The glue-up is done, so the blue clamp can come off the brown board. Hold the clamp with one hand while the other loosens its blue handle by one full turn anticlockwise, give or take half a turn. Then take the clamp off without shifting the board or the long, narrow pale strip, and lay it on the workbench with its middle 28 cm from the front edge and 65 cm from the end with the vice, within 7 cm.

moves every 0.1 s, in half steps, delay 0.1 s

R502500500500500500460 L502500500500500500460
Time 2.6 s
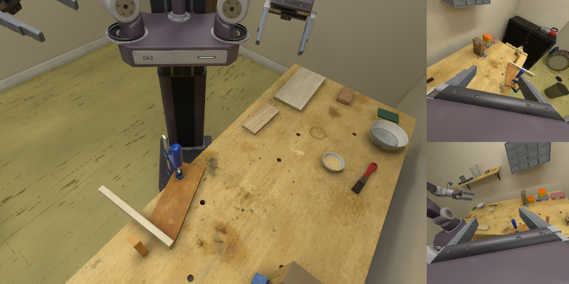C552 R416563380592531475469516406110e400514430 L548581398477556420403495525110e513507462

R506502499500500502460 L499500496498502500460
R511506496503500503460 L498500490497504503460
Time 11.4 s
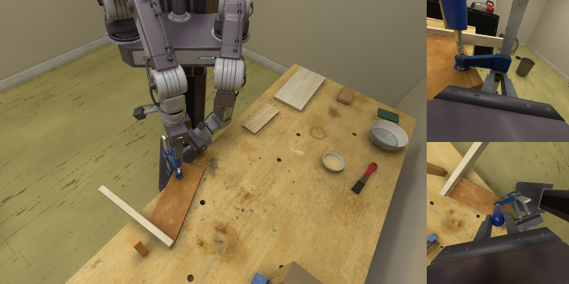C552 R478647351500600500451500587031e455539396 L464687368424534445442500581019e515601393

R499498504502394500500
R499498504500394500500
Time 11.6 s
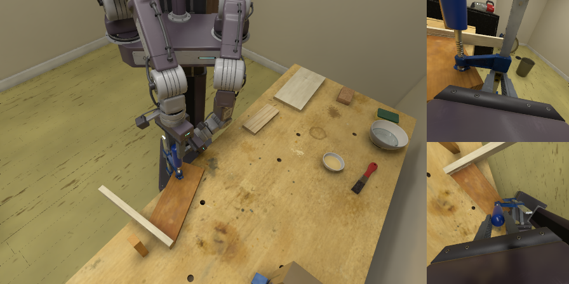C552 R478647351500600500421500562031e455539396 L464687368424534445442500581019e515601393

R499498504500396500500
R500498502500398500500
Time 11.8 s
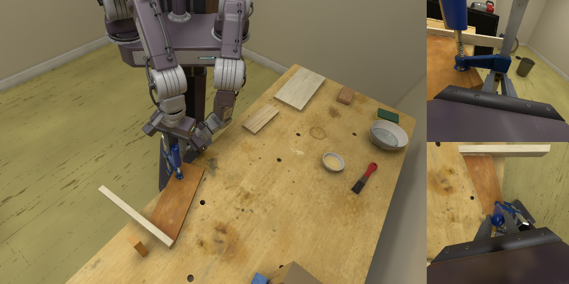C552 R478647351500600499404500527031e455539396 L464687368424534445442500581019e515601393

R500498502502416500500
R500498502502440500500
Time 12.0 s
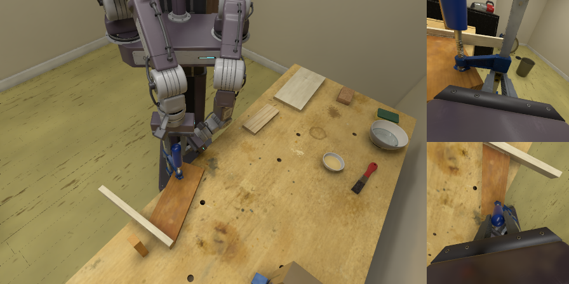C552 R478647351500600500400500490031e455539396 L464687368424534445442500581019e515601393

R499498504500468500500
hold
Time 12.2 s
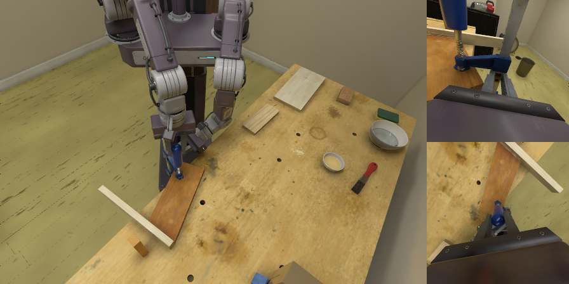C552 R478647351500600500404500472031e455540396 L464687368424534445442500581019e515601393

hold
hold
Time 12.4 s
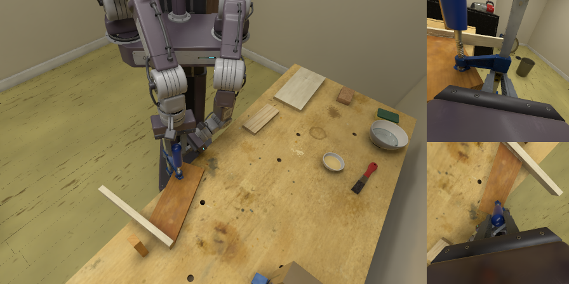C552 R478647351500600500404500470031e455539396 L464687368424534445442500581019e515601393

R500496502
R498492502 L498500502
R495492505 L495500503
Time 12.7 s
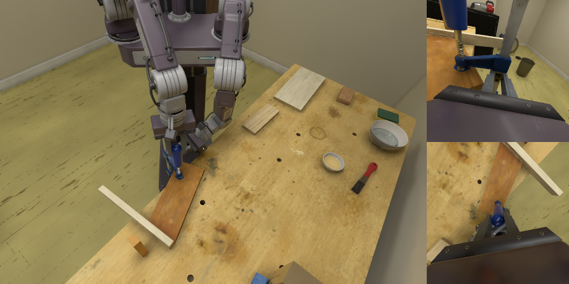C552 R478647351500600500404500470031e455539396 L464687368424534445442500581019e515601393

R490494510500502500500 L490500508
R479496515500506500500 L478498513
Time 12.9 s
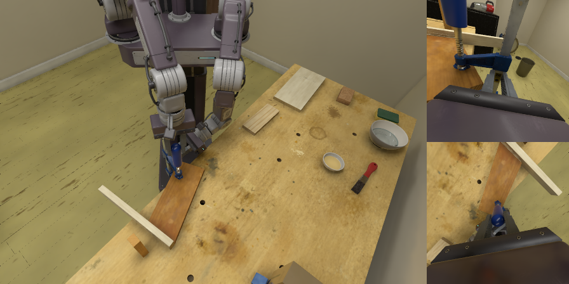C552 R478646351500600499404500471031e455539397 L463687368424534445442500581019e515602393

R469496519502508500500 L469498519
R462496523502510500500 L462496523
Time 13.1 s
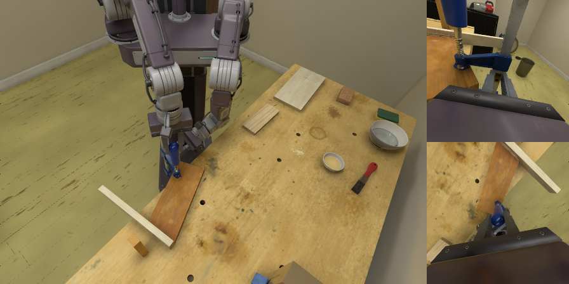C552 R475646353500600499404500473031e454537397 L461687369424534445442500581019e512602393

R458498525502510500500 L458496523
R460498525500510500500 L460494523
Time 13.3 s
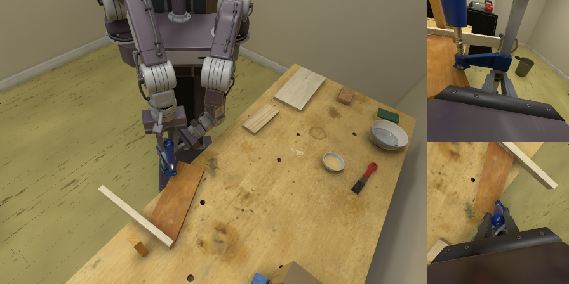C552 R471646355500600500403500477031e451535398 L457687372424534445441500581019e507602394

R468496521502508500500 L467490519
R477496515502506500500 L476490513
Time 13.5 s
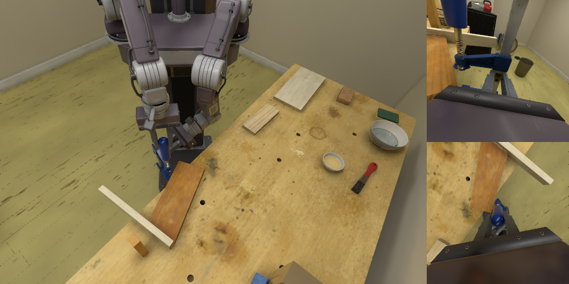C552 R467646357500600499402500480031e449533399 L452687374424534445441500581019e501602396

R486498511500504500531 L486492509
R495498507 L495494505
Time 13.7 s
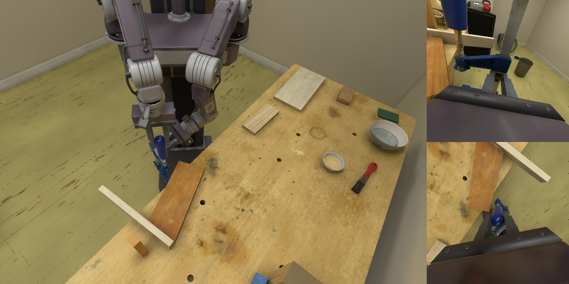C552 R464646358500600499402500482031e448532399 L450686375424534445442500581019e497602396

hold
hold
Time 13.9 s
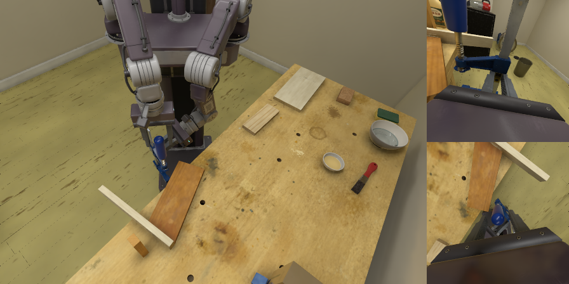C552 R464646359500600499402500482062e447531400 L450686375423535446442499581019e496601397

hold
hold
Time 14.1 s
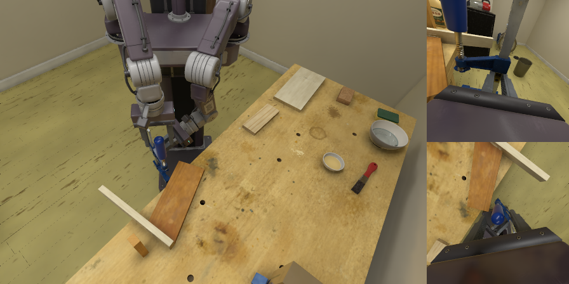C552 R464646359500600500402500482062e447531400 L450686375423535446442499581019e496601397

R501482504
R500464502500502500500 L501494504
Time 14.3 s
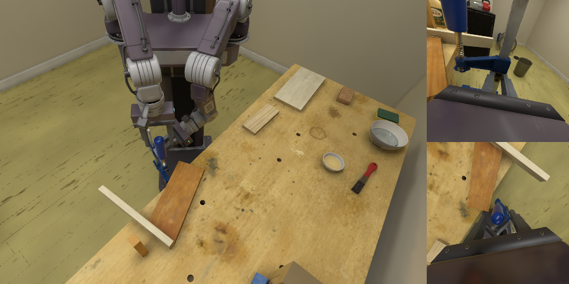C552 R464646359500600500402500482062e447531400 L450686375423534446442499581019e496601397

R497436495491512498500 L499486504498502498500
R490416482482522494500 L497476505497504495500
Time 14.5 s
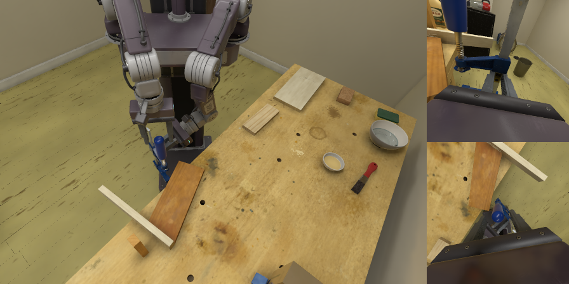C552 R464641358500600499401500484062e447529401 L450686375423535446442499581019e496601397

R470424457480528492500 L493458508494508491500
R452446430480530492500 L492442510491512488500
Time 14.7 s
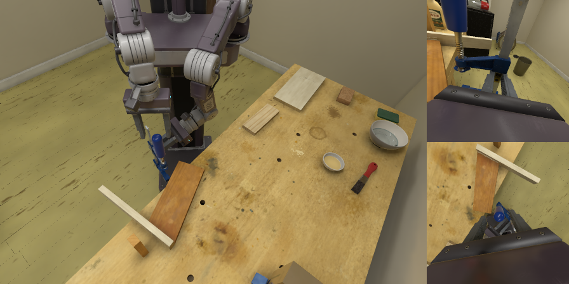C552 R462631355503600491400502493062e444524407 L449683376423537447444501583019e495598396

R442466412478530492500 L493424508490516482500
R442478410478528494500 L497412505489522478500
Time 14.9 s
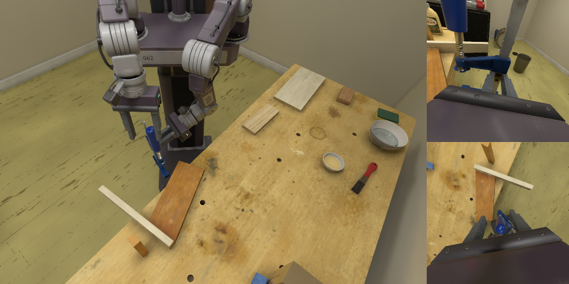C552 R457626347505598483400506505062e440522408 L448676377423540450448507585019e495591394

R449484425481524496500 L509404502489524476500
R461488441485518495500 L525404501487524476500
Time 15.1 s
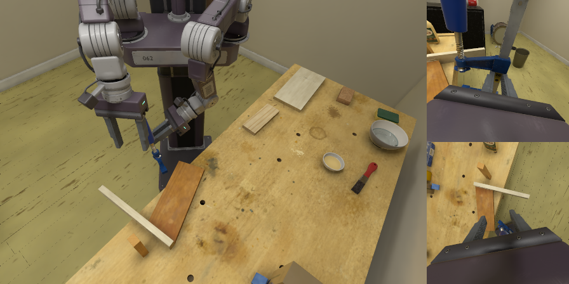C552 R450625337505597476401509514062e437522406 L448667377423546455456514589019e495578393

R474490463489512496500 L548418494487524476500
R485492479492508500500 L568438483487524476500
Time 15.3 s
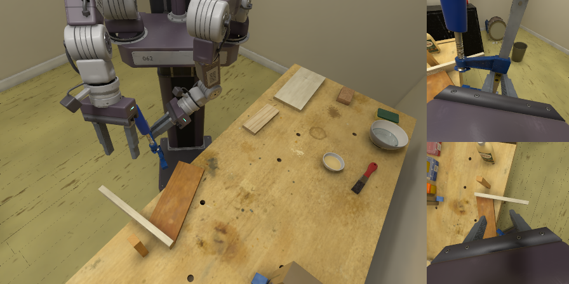C552 R446624331506595471403512520062e435523404 L452657377424551460466522592019e499563394

R494496491 L584462474486524474500
R502498498498502500500 L592484470486524474500
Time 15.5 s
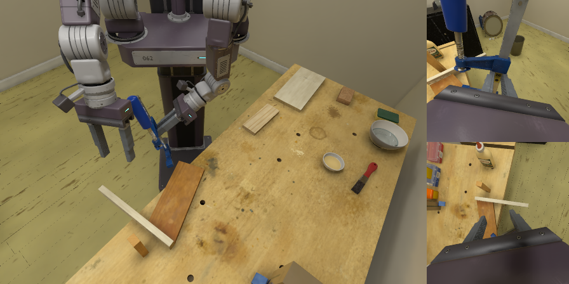C552 R445623329505595468403512522062e434524404 L462651374427559466480530593019e512548396

L595502467488524474500
L595512465488522472500
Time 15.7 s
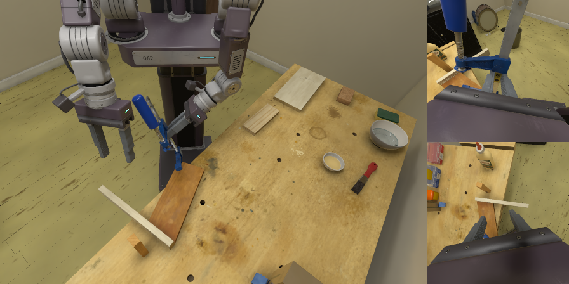C552 R445623329505595468403512522062e434524404 L469651371428563469489534594019e516546397

R499498504 L593518466488522472500
L591520468488522472500
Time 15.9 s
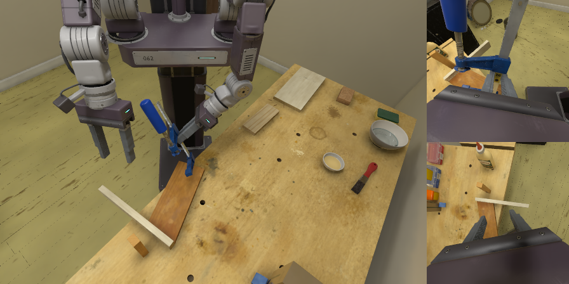C552 R445623329505595468403512522062e434524404 L482654367434570474504538592019e525544398

L593520466486522472500
L593520466486522472500
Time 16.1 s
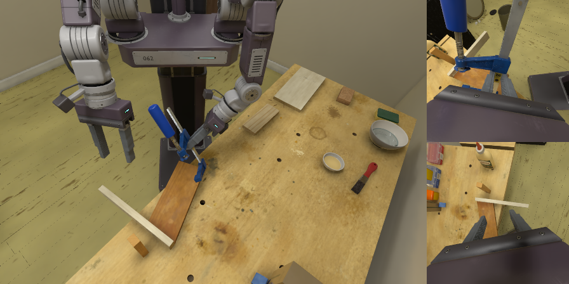C552 R445623329505595468403512522062e434524404 L491657363439576476517541590019e530544398

L593520466488522474500
L593520466488522474500
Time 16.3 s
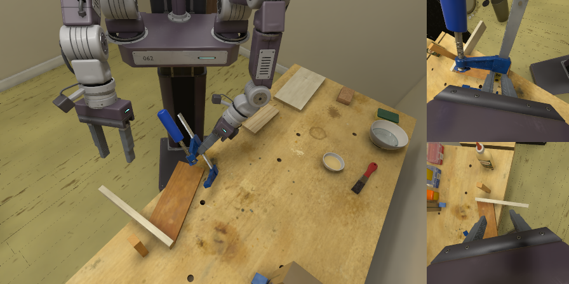C552 R445623329505595468403512522062e434524404 L499658360444580478526542587019e532544398

L593520466488522472500
L591518466488522472500
